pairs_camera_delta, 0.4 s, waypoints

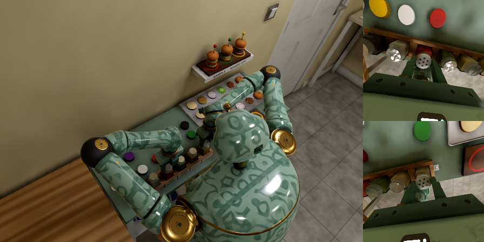R 112 97 1265, -10 62 78, 78 -44 45, 38. L -59 193 1167, -9 62 78, 79 -43 44, 38. Base. Camera 1144, 9 -62 -78

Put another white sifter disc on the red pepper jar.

R: position x=+0 y=+0 z=+1 rotation rx=+0.3 ry=-0.2 rz=+0.2 grip=+12 | L: position x=-1 y=+1 z=+2 rotation rx=+0.0 ry=+0.0 rz=+0.0 grip=+12 | base forward=+0 left=+0 turn_left=+0.0
